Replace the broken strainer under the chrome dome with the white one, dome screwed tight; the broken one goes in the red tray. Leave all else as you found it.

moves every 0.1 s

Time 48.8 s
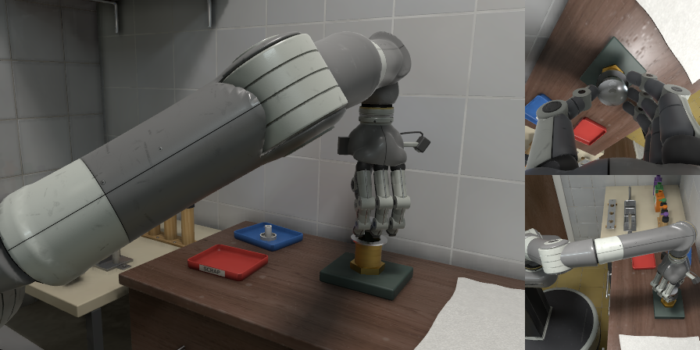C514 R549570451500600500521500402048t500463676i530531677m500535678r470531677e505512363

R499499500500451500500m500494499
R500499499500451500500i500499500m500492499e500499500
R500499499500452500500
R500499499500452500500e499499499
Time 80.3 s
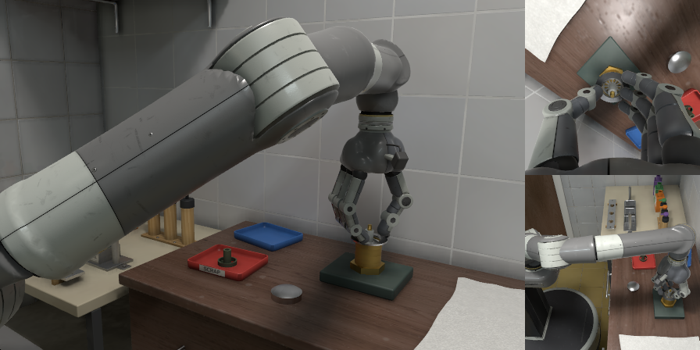C514 R549573451500600500402500481030t500470676i530524678m500524678r470523678e503509364

Rt500499500
Rt500503500
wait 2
R500486500
R497473499t500503500
R485471493t500501500
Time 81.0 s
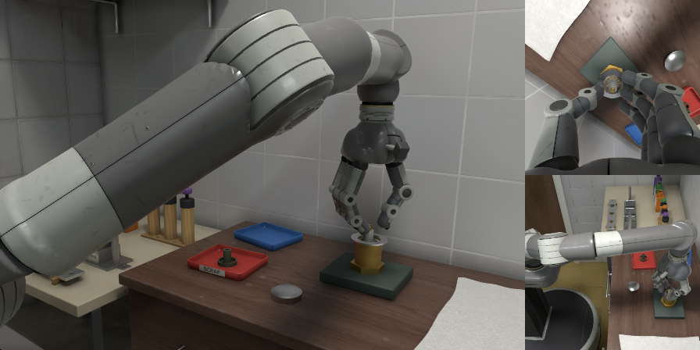C514 R549567451500600500402500481027t500473676i530524678m500524678r470524678e501506365

R472479487t500496500i500504500m500505500r500504500e489482478
R461488481500501500500t500487500i500513500m500513500r500513500e490483467
R454497478t500482500i500518500m500518500r500518500e489484463
R452504478500501501500e488487463
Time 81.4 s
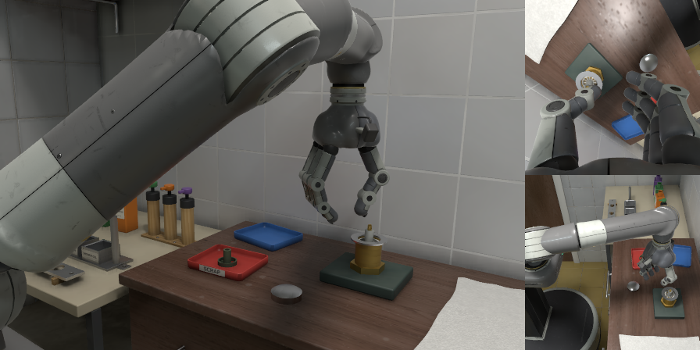C514 R533561443501600500402501482046t500464676i530534678m500534678r470534678e496498351

R453510478e490492466
R458522481e495499470
R465532484e502506477
R477537490e507512485
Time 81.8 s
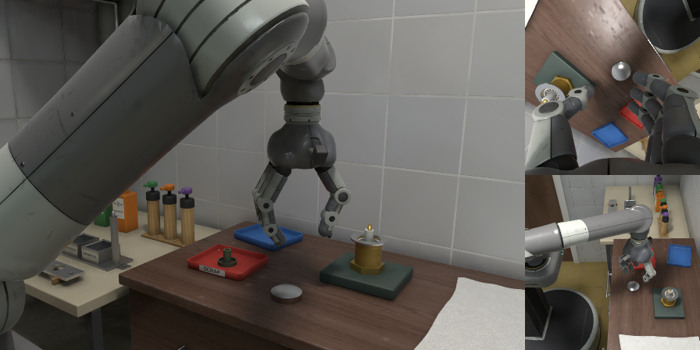C514 R514570435501600500401501483063t500456676i530542678m500542678r470542678e494497338

R488535494e510514492
R495528497
R498519499
R499510500
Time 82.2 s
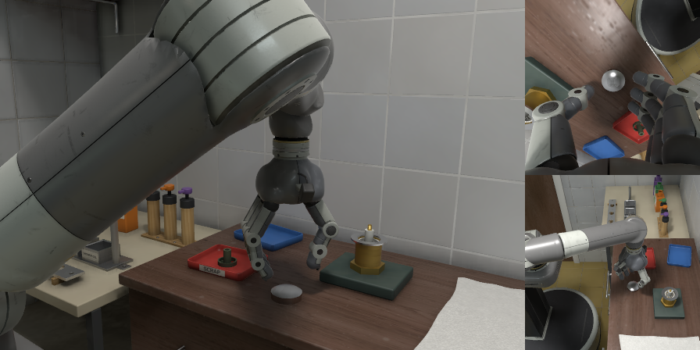C514 R511583433500600500401500483063t500456676i530542678m500542678r470542678e497502336

R500503500500501500500
hold
R500499500
hold
hold
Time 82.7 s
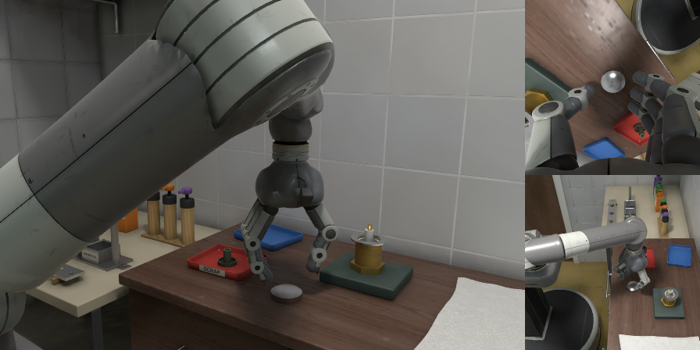C514 R511583433500600500401500484063t500456676i530542678m500542678r470542678e497502336

R499508500t500501500i500499500m500499500r500499500
R498517500
R499520500
R499519500500500501500i500499500
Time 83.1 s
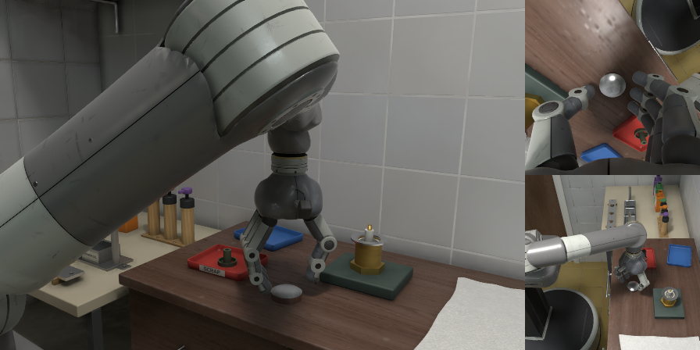C514 R511589433500600500401500484062t500456676i530542678m500542678r470542678e499504336

R500516500e508511500
R500512500
R500507500
hold
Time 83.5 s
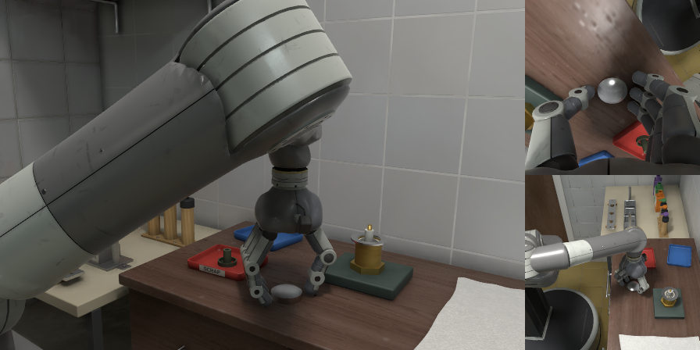C514 R511594433500600500401500484062t500456676i530541678m500541678r470541678e501507337

hold
Rt500505500i500495500m500495500r500495500
hold
hold
Rt500505500i500495500m500495500r500495500
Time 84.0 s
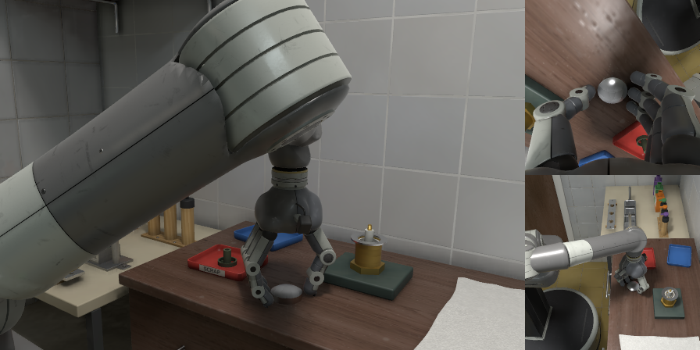C514 R511594433500600500401500484056t500458676i530538678m500538678r470538678e501507337

Rt500505500i500495500m500495500r500495500
Rt500505500i500495500m500495500r500495500
Rt500506500i500495500m500495500r500495500
Ri500495500m500495500r500495500
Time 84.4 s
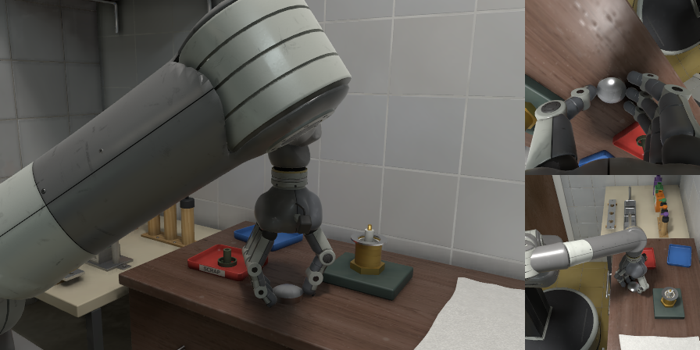C514 R511594433500600500401500484051t500460676i530532678m500534678r470533678e501507337

Rt500501500i500495500m500499500r500495500
Ri500495500r500495500
Ri500495500r500495500
Ri500495500r500495500
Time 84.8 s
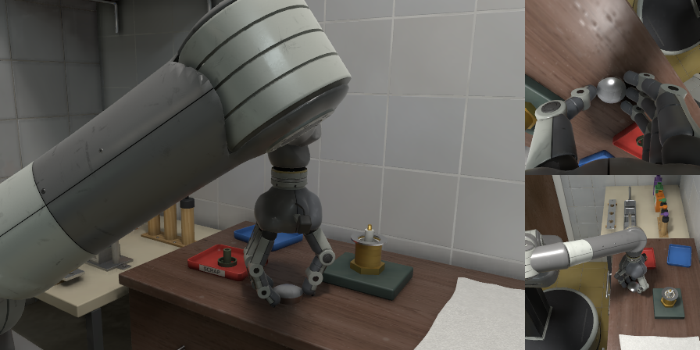C514 R511594433500600500401500484051t500460676i530527678m500534678r470527678e501507337

Ri500495500r500495500
Ri500495500r500495500
Ri500495500r500495500
Ri500495500r500495500
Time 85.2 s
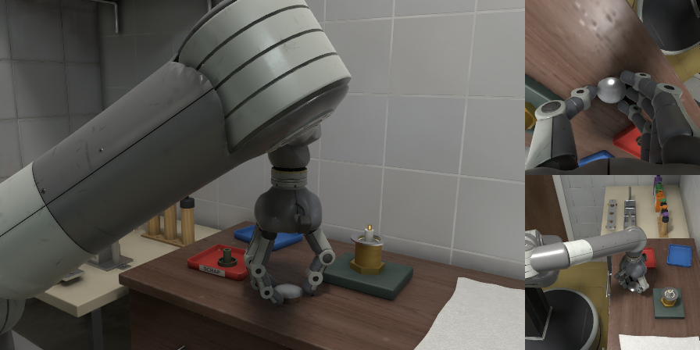C514 R511594433500600500401500484051t500460676i530521678m500534678r470521678e501507337

Ri500495500r500495500
Ri500495500r500495500
Ri500495500r500495500
Ri500500499r500495500
Ri500501500r500495500
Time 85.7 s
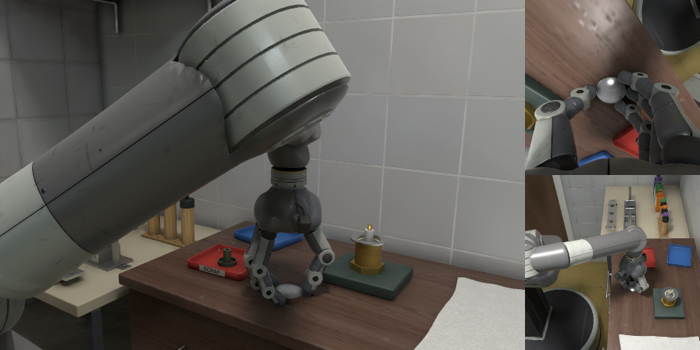C514 R510594433500600500401500484051t500459676i530518678m500534678r470516678e501507337

Rt500503499i500498499m500499499r500499499
Rt500508498i500495499m500496499r500497499
Rt500513497i500492498m500494499r500495498
Rt500514497m500493499r500494498
R500503499m500494499
Rr500494498
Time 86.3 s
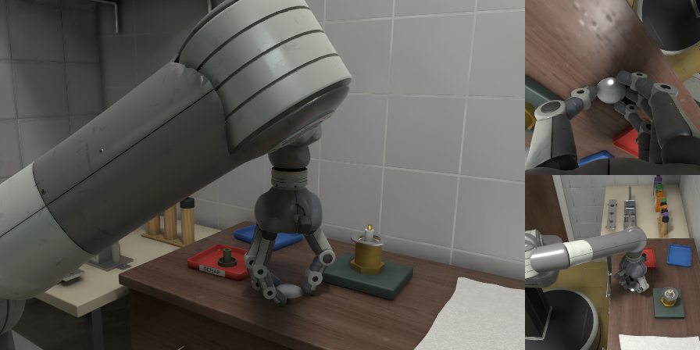C514 R511594433500600500401500484048t500461675i530516678m500533678r470515678e501507337

Rm500494499
hold
R500501499
R500497499
R500492499
R500486500
R500480500
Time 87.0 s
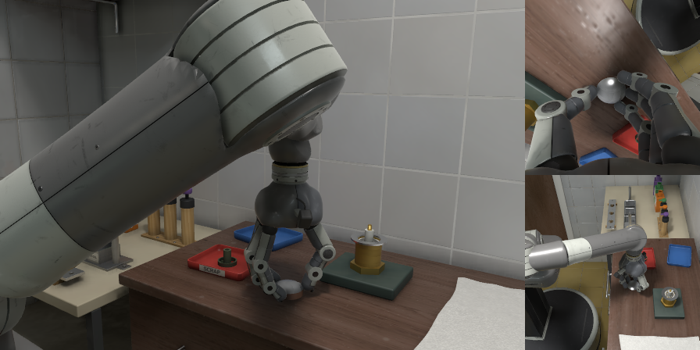C514 R511591433499600500401499484048t500461675i530516678m500533678r470515678e500505336

R500473500
R501467501e491488500
R504463503500499500500e491488503
R510462505e490487507
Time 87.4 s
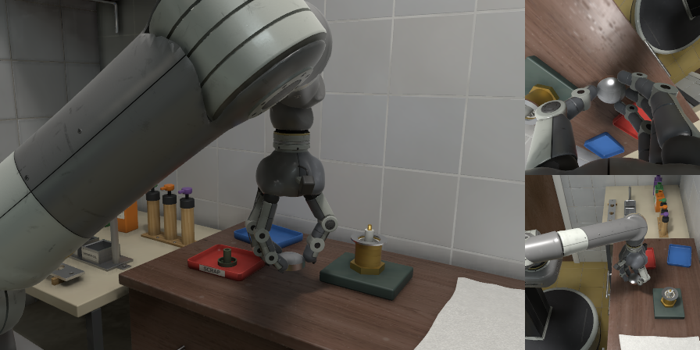C514 R511577434499600500401499483048t500461675i530516678m500533678r470515678e496499336

R516463507e492488512
R524468511499499500500e496491519
R534473516500498500500e501496526
R540481520500497500500e505502531
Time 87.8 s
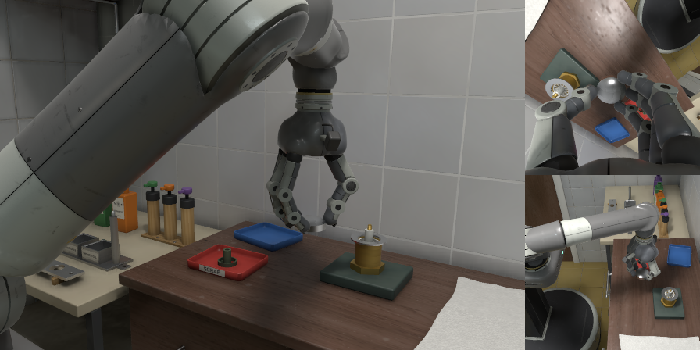C514 R522562438499600500402499481048t500462675i530516678m500533678r470515678e494496344

R544490521500497499500e509508535
R544497521500498499500e510512535
R543500520500498499500e510514535
R536503517e509514530
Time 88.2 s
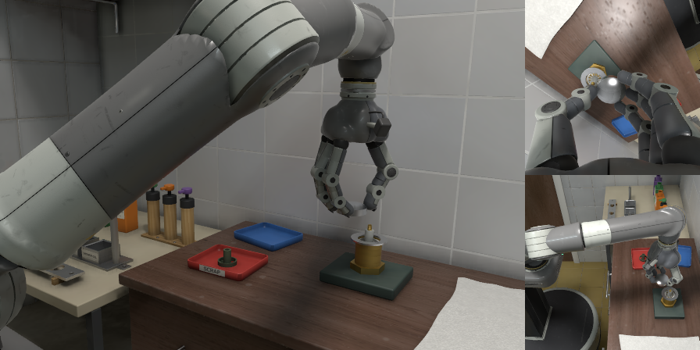C514 R541559448498600500403498477048t500462675i530516678m500533678r470515678e498501360

R525509512500499498500e507513520
R514512506
R505513502
R501510501
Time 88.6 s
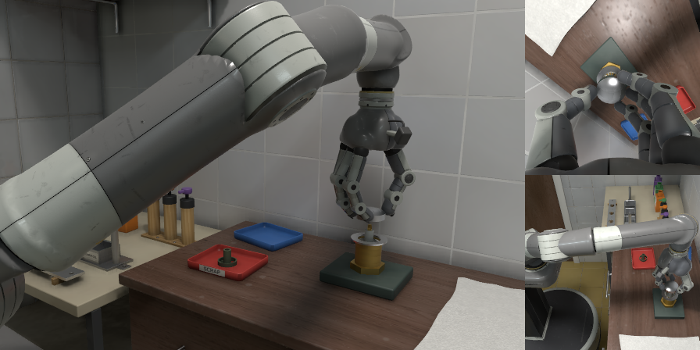C514 R548564451499600500403499476048t500462675i530516678m500533678r470515678e500505366

hold
hold
hold
R500500499
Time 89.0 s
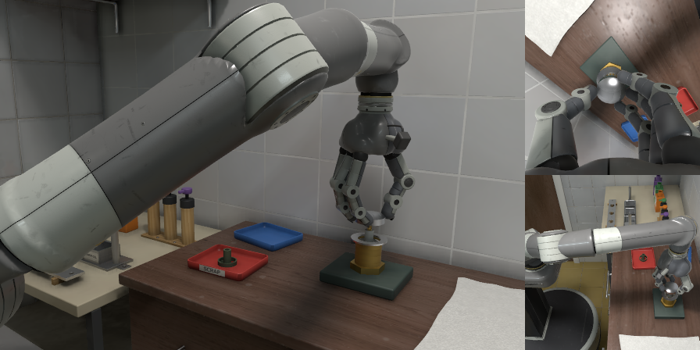C514 R548565451500600500403500477048t500462675i530516678m500533678r470515678e500505365

R500501499
R500502500
R500503501
R500503500
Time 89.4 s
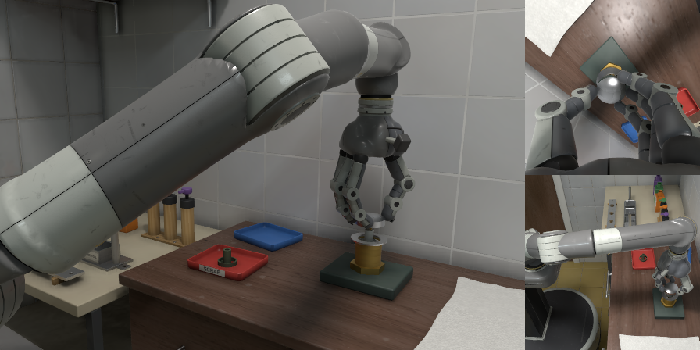C514 R548566451500600500403500476048t500462675i530516678m500533678r470515678e501506365

R500503500
R500503500
R500504500
hold
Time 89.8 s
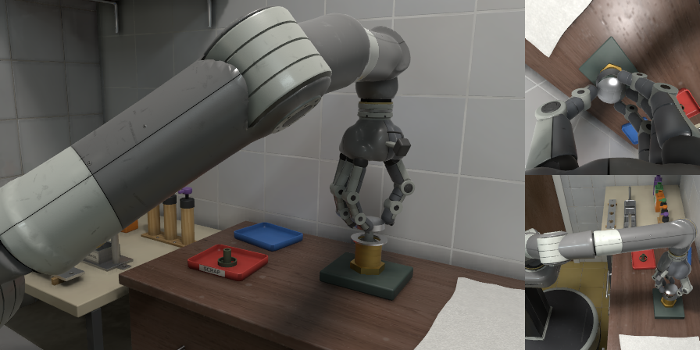C514 R548568451500600500403500477048t500462675i530516678m500533678r470515678e501506365

R500501500
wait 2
R500501500500520500500
R500501500500541500500e501501499
R500501500500548500500
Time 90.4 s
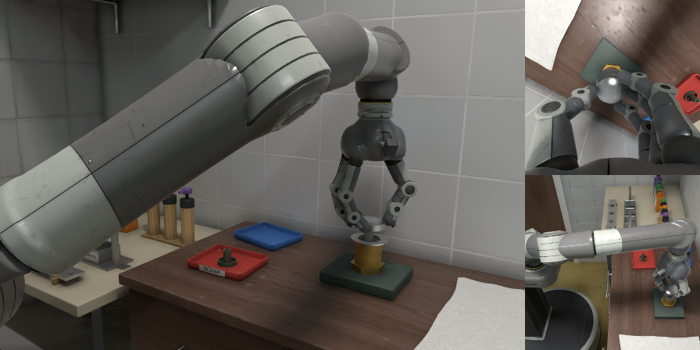C514 R548568451500600500400500507048t500462675i530516678m500533678r470515678e501506365

R500501499500549500500
R500501499500549500500e500501499
R500501499500549500500
R500501498500549500500
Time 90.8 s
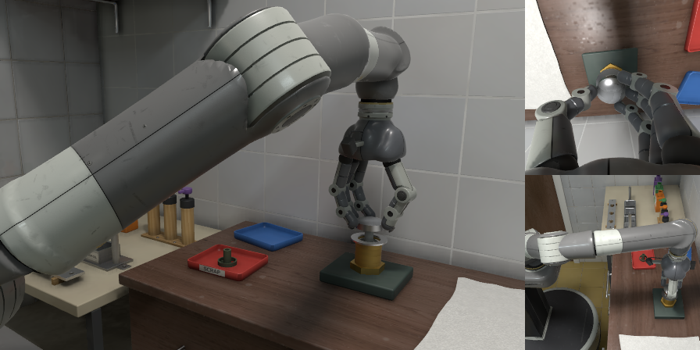C514 R549568452500600500432500573048t500462675i530516678m500533678r470515678e501506365

R499501498500549500500e501500498
R499501498500549501500
R499502498500549501500i500493498m500492499
R498501498500549500500e500500498
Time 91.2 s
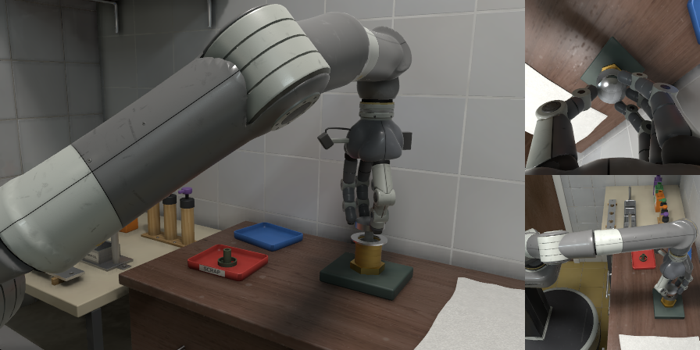C514 R549568451500600500500500600048t500462675i530516678m500533678r470515678e500505365

R498501498500548500500
R498502499500549501500
R498502499500549501500e501500500
R498502499500549501500
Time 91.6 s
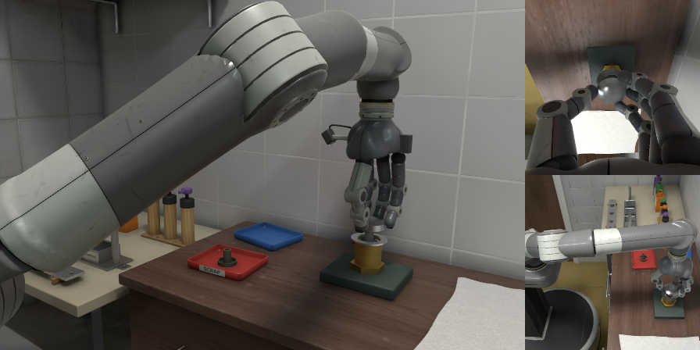C514 R549568451501600500568499573048t500463675i530517678m500534678r470516678e500505365

R498502499500549501500e500500500
R498502499499548500500
R498502500500548501500e500500500
R498502500500549501500
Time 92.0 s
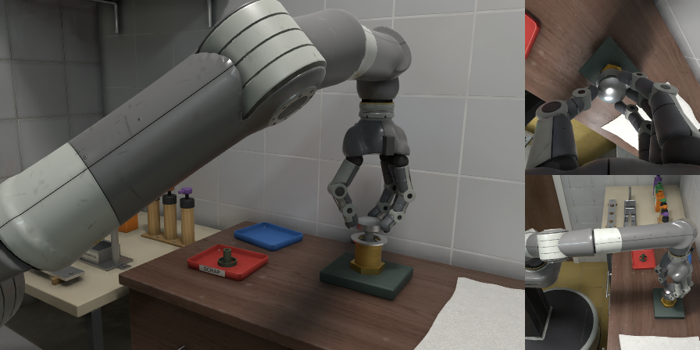C514 R549568451501600500600499507048t500463675i530517678m500534678r470516678e500505365

R498502500500549501500e500500500
R498502500500548500500
R499502500500548500500e500499500
R499502501500549501500
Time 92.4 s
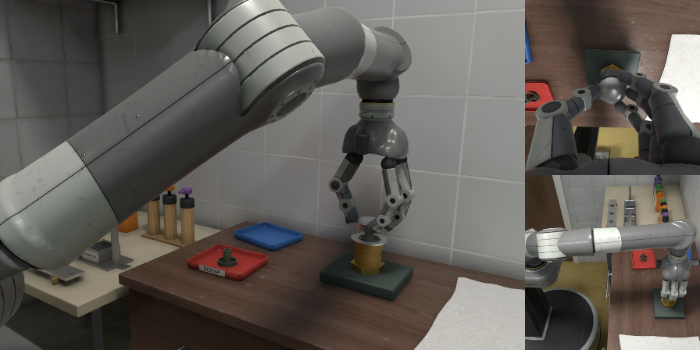C514 R549568451501600500578499438048t500463675i530517678m500533678r470515678e500504365

R499502501500549501500e500500501
R499502501500548500500
R499503501500548500500e490489506
R500503501500549500500e480479513
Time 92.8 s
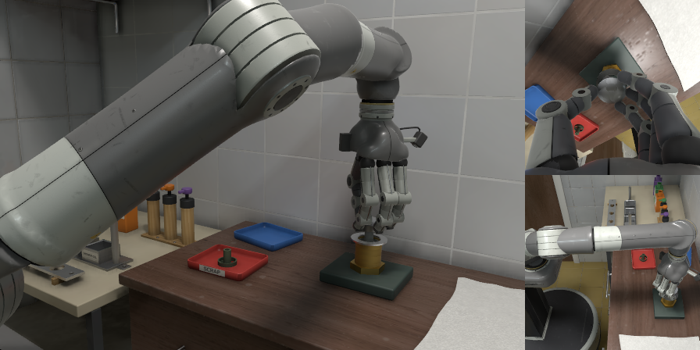C514 R549568451500600500515500401048t500462675i530516678m500533678r470515678e497502367

R500503501500549500500e475476518
R500502501500549500500t500507499i500495498m500494499r500495499e479481515
R501502501500549500500t500502500i500499500m500499500r500499500
R501503501501547500500t500499500i500501500m500501500r500501500
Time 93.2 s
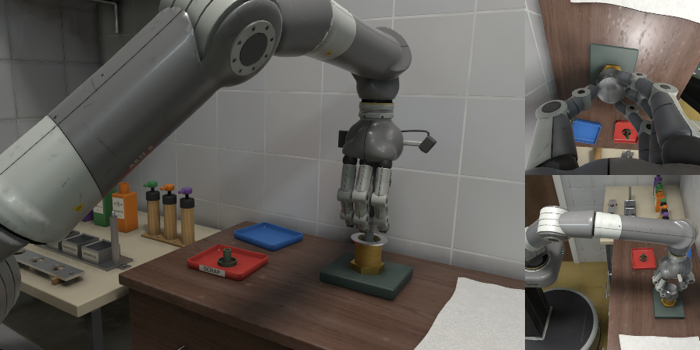C514 R549568451500600499443499418049t500462676i530517678m500534678r470516678e489494373

R501503500501531500500t500498500i500502500m500502500r500502500
R501502500500512500500t500496500i500504500m500503500r500503500
Rt500494500i500508500m500505500r500507500
Rt500488500i500517500m500510500r500516500
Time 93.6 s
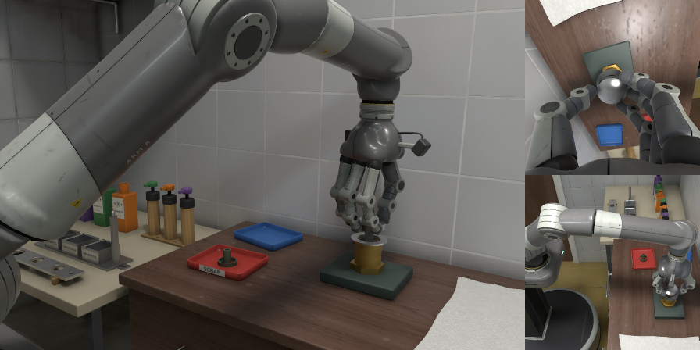C514 R549568451500600500422500437055t500459676i530520678m500537679r470519678e488493374

Rt500492500i500527499m500507500r500527499
Rt500497500i500519499m500502499r500521499
R500500500500494500500t500503500i500509500r500511500
R500500500500475500500t500505500r500501500
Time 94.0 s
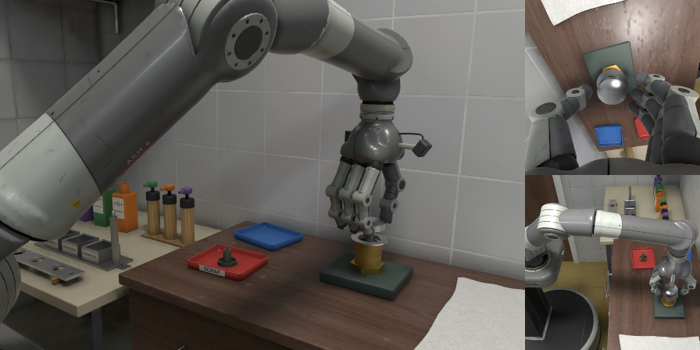C514 R549568451500600500425500434067t500452676i530543677m500542678r470543678e488493374

R500500500500459500500t500504500m500499500e505504495
R500500500500453500500r500499500
R500501500500451500500e508507493
R500501500500451500500
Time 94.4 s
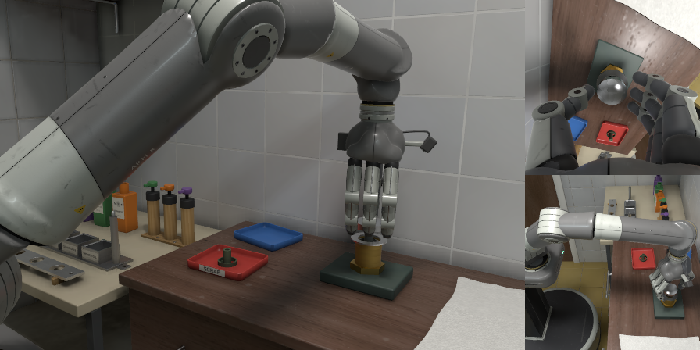C514 R549569451500600500484500401062t500456676i530542678m500541678r470542678e491495372

R500500500500452500500e506505495
R499500501500452500500
R500501500500452500500
R500500500500451500500e505505496
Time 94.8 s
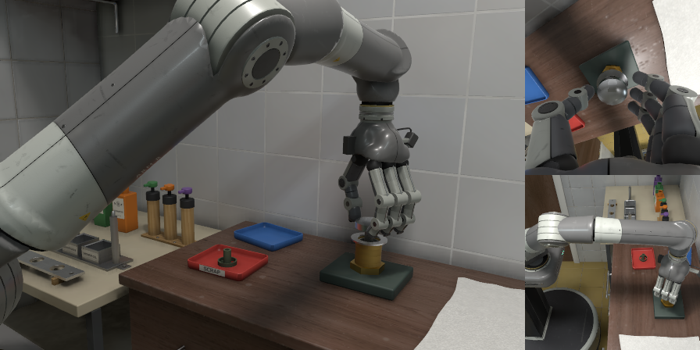C514 R549569451500600500555500417062t500456676i530542678m500541678r470542678e493497370

R500500500500451500500
R500501499500452500500
R500501500500452500500
R500500500500452500500e505505498
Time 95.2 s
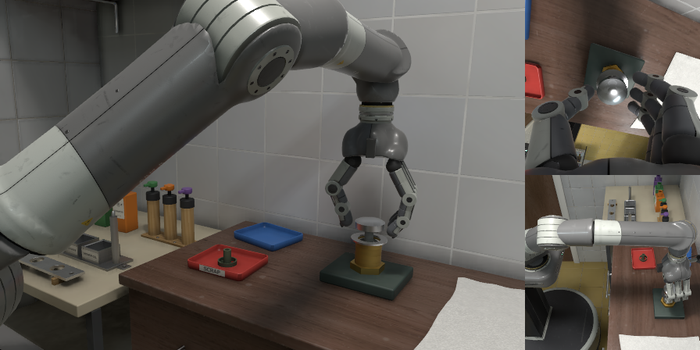C514 R549569451501600500597500477062t500456676i530542678m500541678r470542678e494498369

R500500500500452500500
R500500500500452500500
R499500500499452500500e504505499
R500500500499452500500
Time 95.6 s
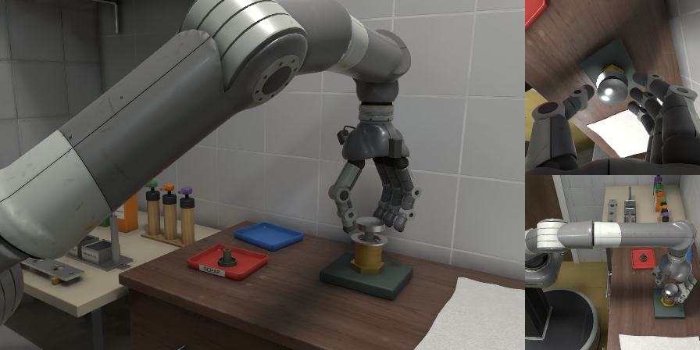C514 R549569451501600500587499549062t500456676i530542678m500541678r470542678e496500368

R501501499500452501500
R500500500500451500500e504503498
R500500500500452500500
R500500500500452500500
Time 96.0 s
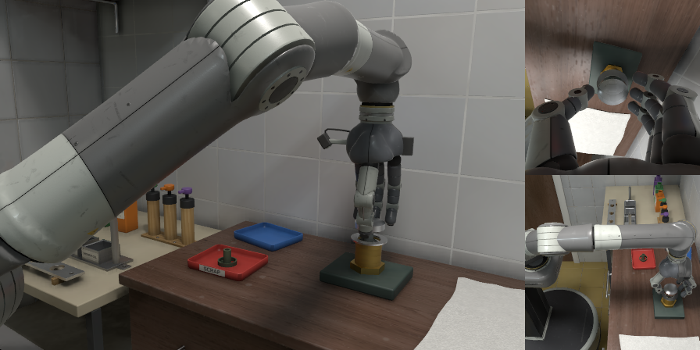C514 R549569451500600500531500595062t500456676i530542678m500541678r470542678e497501367

R500500500500451500500e503504499
R499500500500452500500
R500501500500452500500
R500500500500452500500e503503500
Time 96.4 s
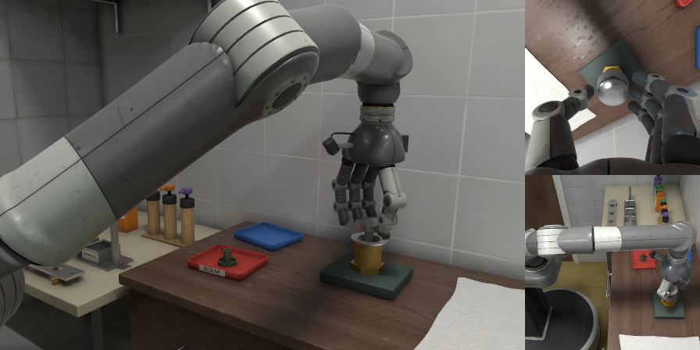C514 R549569451500600501457499590062t500456676i530542678m500541678r470542678e498502366

R500500500500452500500
R500501500500451500500
R500500500500451499500e502503499
R500500500500452499500t500505500i500495500m500495500r500495500
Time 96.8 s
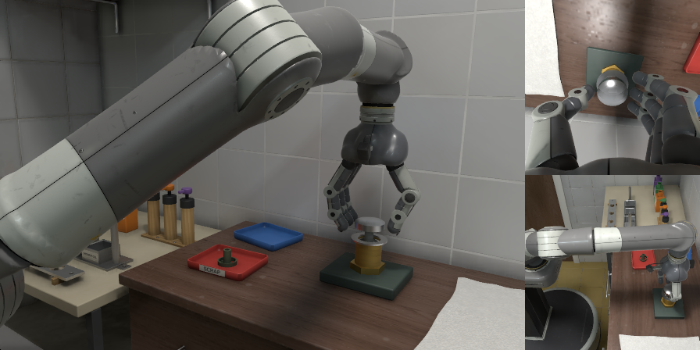C514 R549569451500600501407500537062t500456676i530542678m500541678r470542678e499504366

R500501500500452500500
R500500501499455500500t500505500i500495500r500495500e502503500
R500500501500472500500t500505500i500495500m500495500r500495500
R500500499500491500500t500505500i500495500m500495500r500495500
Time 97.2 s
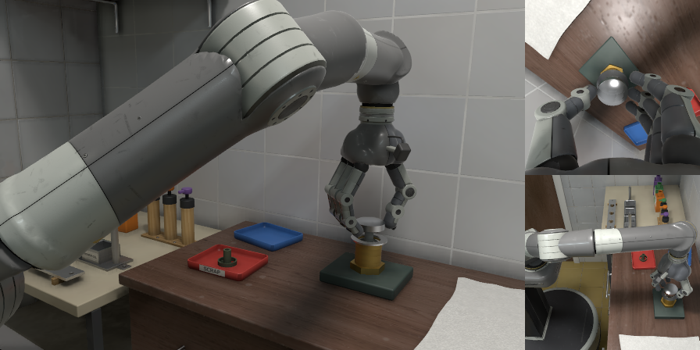C514 R549570451500600500403500477053t500461676i530536678m500537678r470537678e500505365

Rt500501500i500499500m500499500r500499500
R500500500500504500500t500503500m500499500
R500500500500521500500t500506498i500499499m500498499r500499499
R500500500500540500500t500507498m500497499
